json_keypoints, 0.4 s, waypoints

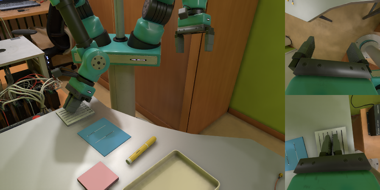R 623 -73 31, 48 -46 -75, -69 -72 0, 8. L 517 345 224, 44 6 -90, -53 -79 -31, 94. Camera 1220 231 504, -83 -6 -56, -8 100 1
{"right": {"points": [565.0, -17.8, 120.4, 632.5, -62.4, 30.7, 613.2, -82.8, 30.6]}, "left": {"points": [464.5, 337.8, 332.1, 486.9, 299.7, 206.8, 547.0, 390.0, 242.0]}}

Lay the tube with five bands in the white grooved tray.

{"right": {"points": [588.5, 26.9, 136.0, 656.3, -17.4, 46.3, 636.3, -38.4, 46.2]}}
